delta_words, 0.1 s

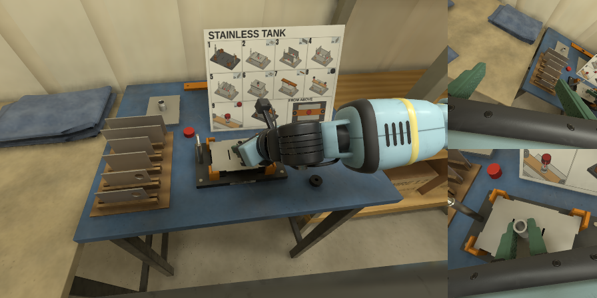R 43 399 343, -43 70 56, 80 0 61, 18. L -401 57 -39, -23 59 77, 92 -13 37, 110. Base. Head -5 50. Camera 464, 0 77 64, 100 0 0

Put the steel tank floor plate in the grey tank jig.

R right 1 down 4 tipaway 0 close 18 L right 0 B500500500
